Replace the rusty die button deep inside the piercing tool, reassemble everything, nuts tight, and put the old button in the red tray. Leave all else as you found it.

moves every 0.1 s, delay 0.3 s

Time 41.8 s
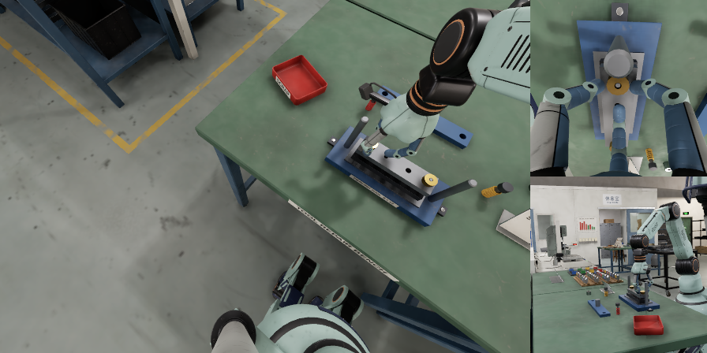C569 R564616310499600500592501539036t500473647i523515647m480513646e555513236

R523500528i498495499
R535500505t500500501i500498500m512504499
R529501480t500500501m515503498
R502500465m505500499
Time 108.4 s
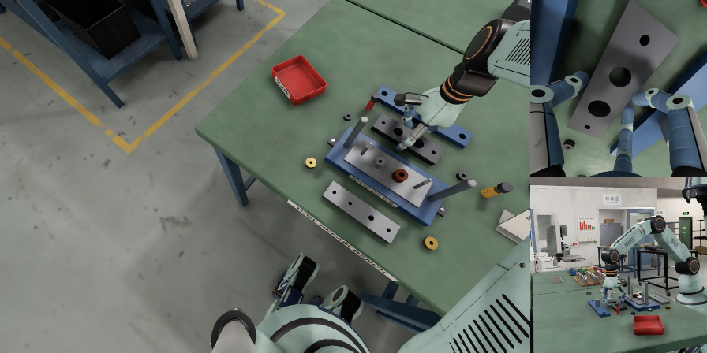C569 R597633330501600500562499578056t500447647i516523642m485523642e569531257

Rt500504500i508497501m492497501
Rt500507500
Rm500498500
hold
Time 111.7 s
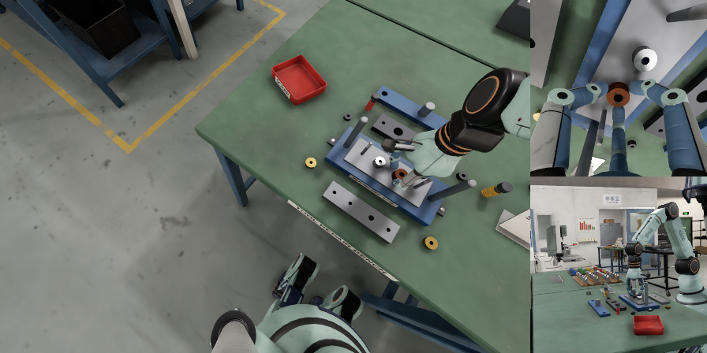C569 R581627298499600499562501579030t500477647i520511647m479512646e558512232

Rt500506497i493496496m505497497
Rt500511495i488493493m511494494
R500499500t500510496m510494495
R500494500t500510496
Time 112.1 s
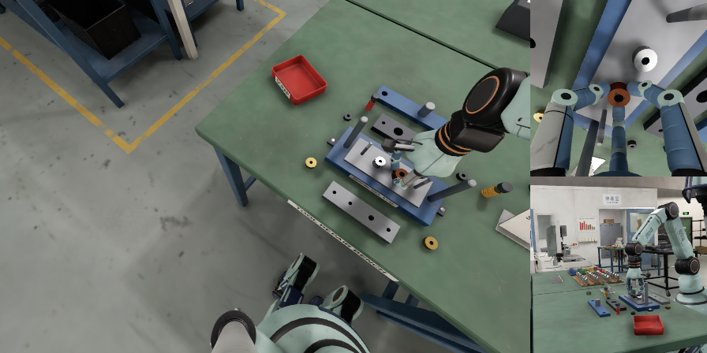C569 R581627298499600499562501579027t500479647i518511647m481511647e558512232

R500490500
R500492500m510494495
hold
hold
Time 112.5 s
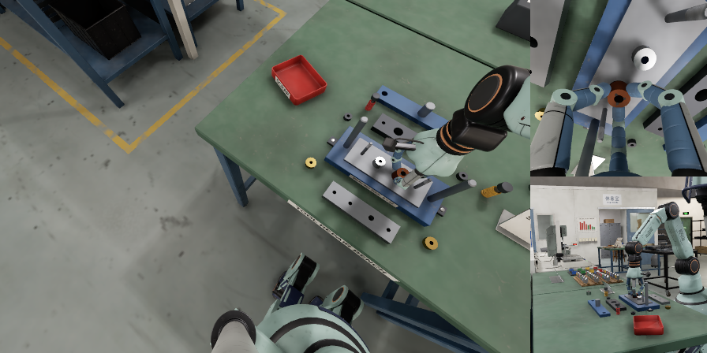C569 R581625298499600499562501579024t500480646i517510646m482510645e558512232

hold
R499483501
R497465503
R492454507
R487452512t500511495i488492494m512493494
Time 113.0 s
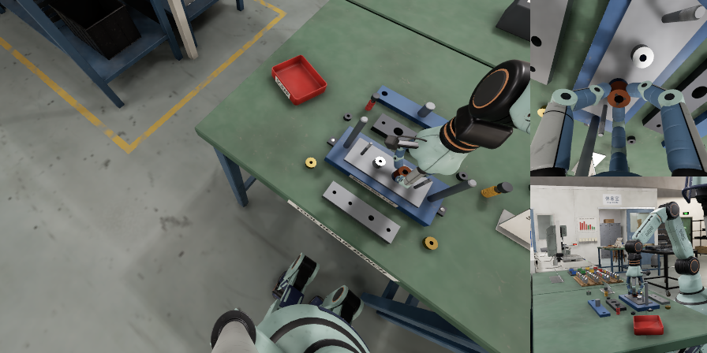C569 R581624298499600499562501579024t500480646i517510646m482510645e558512231

R480458519t500512494i486491493m514492493
R472463526t500514494i484490492m515491492
R466475531t500513494
R462484535
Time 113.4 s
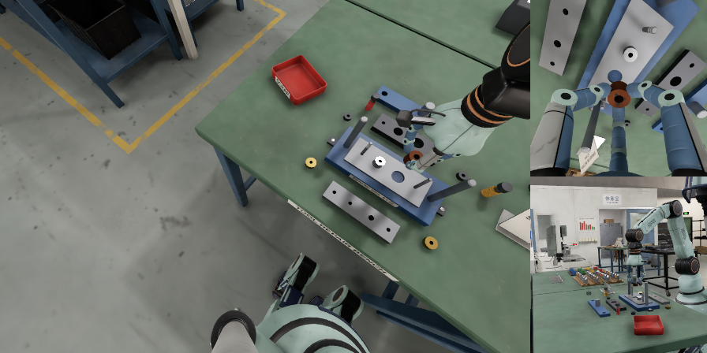C569 R578606301500600499562501579024t500480646i517510646m482510645e555509225

R461494537
R461501537
R462510535
R464519533
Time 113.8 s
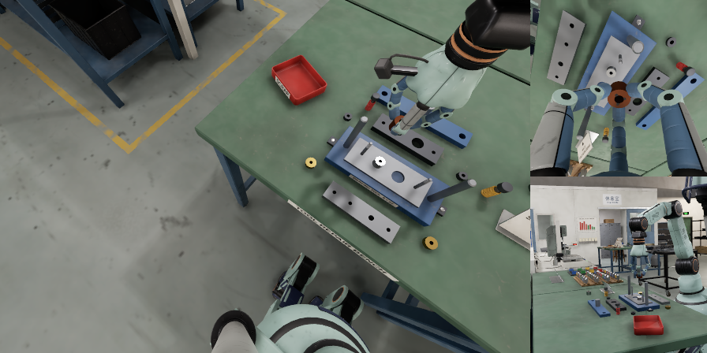C569 R564594314500600499562501579023t500481646i516510646m482511645e553511231

R469531529
R477540523
R485547515
R492550508
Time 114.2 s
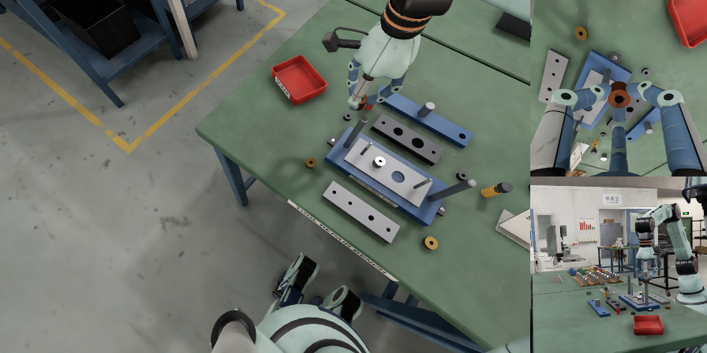C569 R545600331500600499562501579023t500481646i516510646m482511645e549519248

R497548503
R500542500
R500528500
R500517500
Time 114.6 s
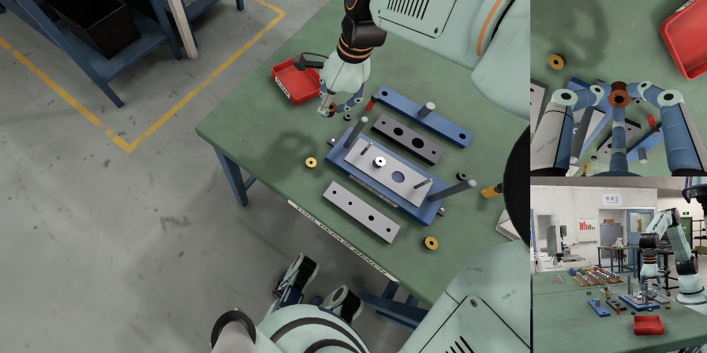C569 R539617337500600499562501579023t500481646i516510646m482511645e547524256

R501510499
R501505499t500510496i488492494m512493494
R500501500t500503498i496497498m504498498
Rt500499500i501501500m499501500
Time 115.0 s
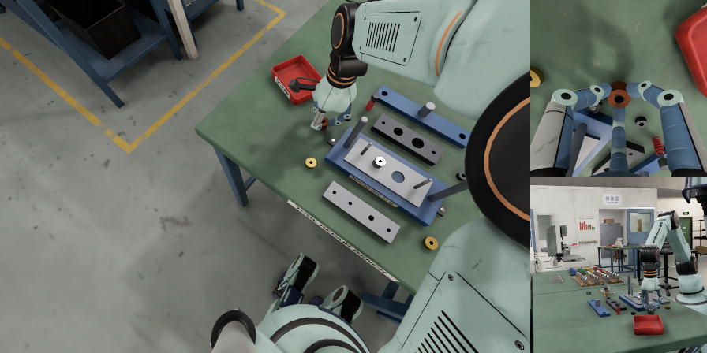C569 R539631337500600499561501579023t500481646i516510646m482511645e547528261

Rt500497500i503502500m497502500
Rt500495500i504503500m496503500
Rt500493500i507504500m494503500
Ri505503500m496502501
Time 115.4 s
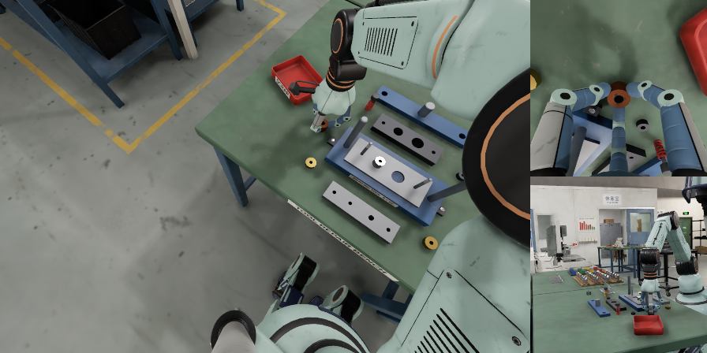C569 R539632337500600499561501579025t500480646i517510646m482511645e547528261

hold
hold
hold
R500484500
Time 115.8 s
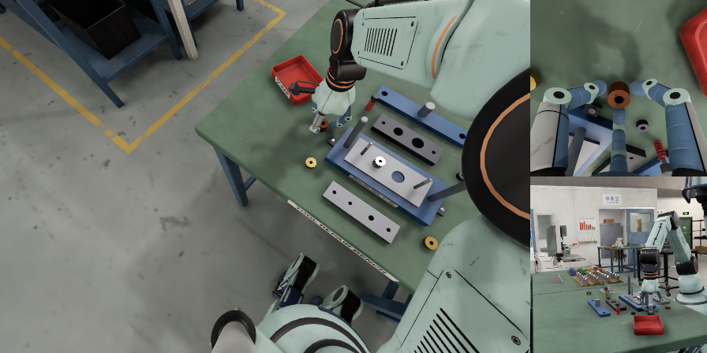C569 R539632337500600499562501579038t500473646i523514646m477514646e547528261

R500467500
R503456499
R507451498
R516452494
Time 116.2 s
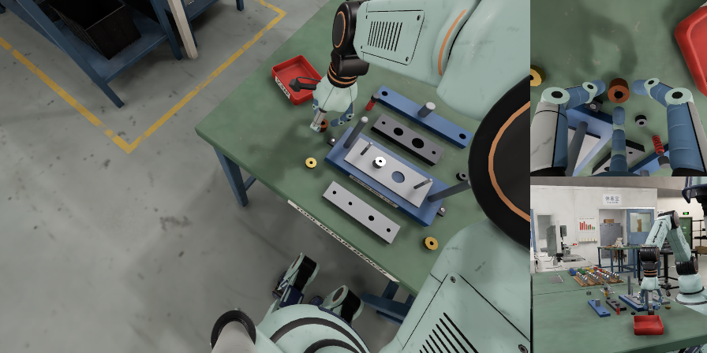C569 R539627337500600499562501579040t500472646i524514646m476514646e547527260

R526457491
R535466488
R542474485
R545482484
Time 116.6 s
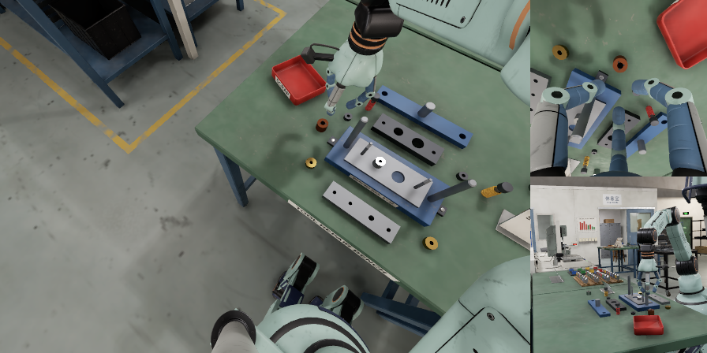C569 R544607335500600500561500579040t500472646i524514646m476514646e548522253

R548488484
R550493483
R550497483
R550499483
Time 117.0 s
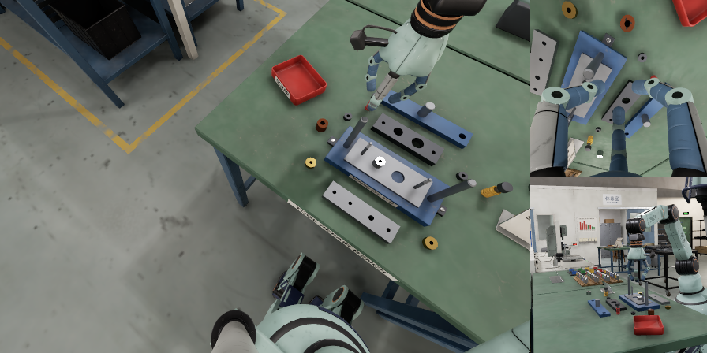C569 R563596329499600500561501579040t500472646i524514646m476514646e553517245

R550500483
R550500483
R549499483
R550500483
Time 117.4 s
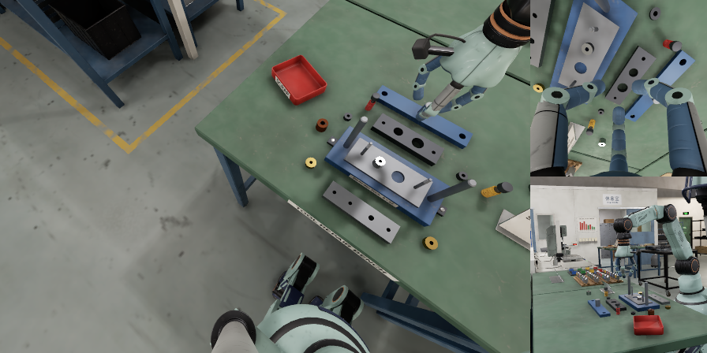C569 R585595322499600499561501579040t500472646i524514646m476514646e559516240

R549500483
R549500483
R550500483
R550501483499500499500
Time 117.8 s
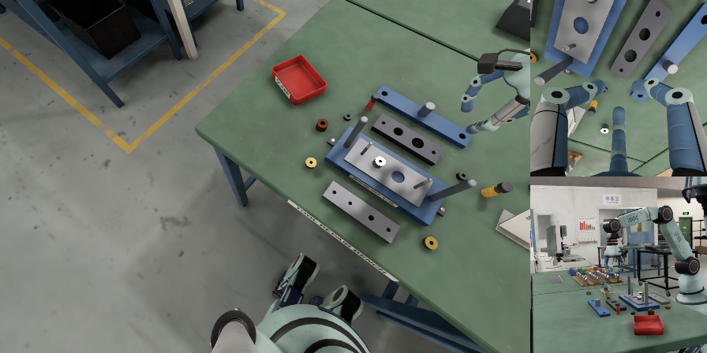C569 R610595313499600499561501579040t500472646i524514646m476514646e567518239

R549502483
R550505483
R549508483
R548512484
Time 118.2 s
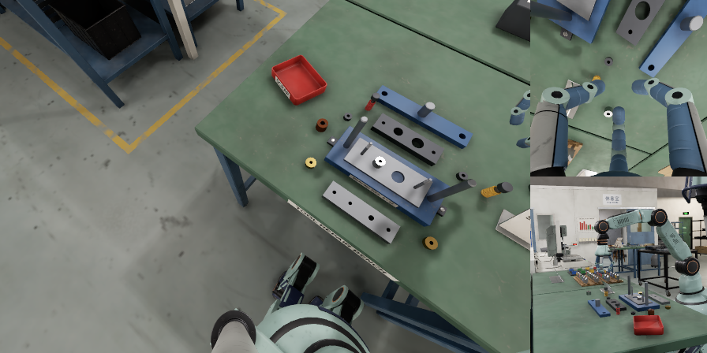C569 R629595307499600499561501579040t500472646i524514646m476514646e573521240

R546516484500500499500
R543522485
R540529487
R533538489
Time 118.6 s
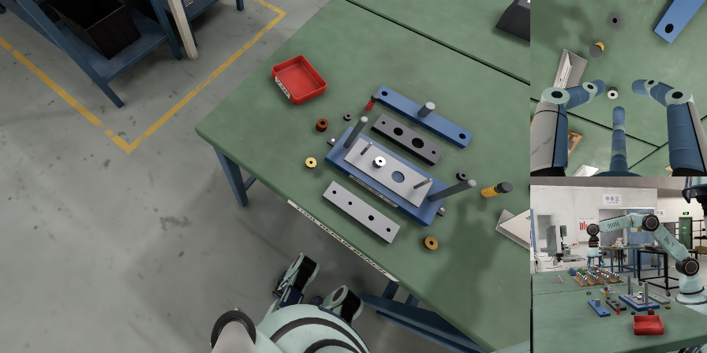C569 R650600299499600499561502579040t500472646i524514646m476514646e584528242

R525543492
R515541495
R507534498
R501519500
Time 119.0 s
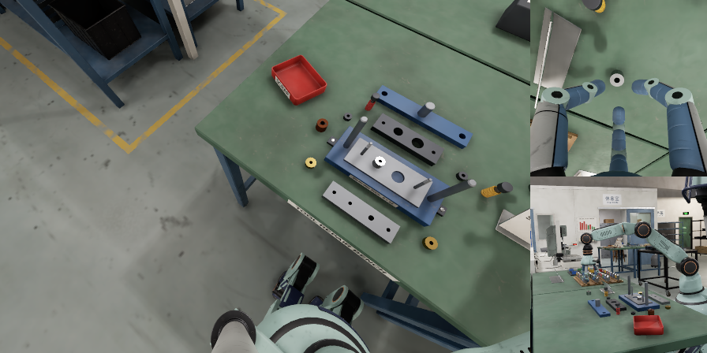C569 R666614294499600499561501579040t500472646i524514646m476514646e596538244

hold
R500500500
hold
R500501500
